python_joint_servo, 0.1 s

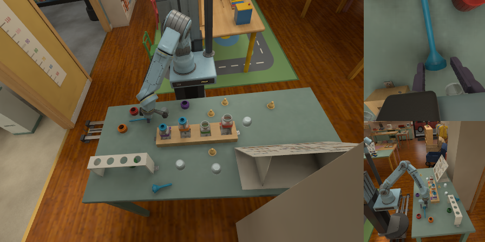R joints -8 43 -38 107 10 38 43, 532 -207 26, 0 -26 -97, -100 0 0, 48. Torso joints 498. Base. Camera 1086 75 806, -56 -10 -82, 2 99 -13
arm.servo_j([-0.137, 0.747, -0.661, 1.864, 0.179, 0.669, 0.752])
arm.gripper.move(0.048)
torso.move(0.498)
base.move(0.000, 0.000, 0.000)

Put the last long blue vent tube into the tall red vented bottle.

arm.servo_j([-0.134, 0.747, -0.658, 1.870, 0.183, 0.659, 0.751])
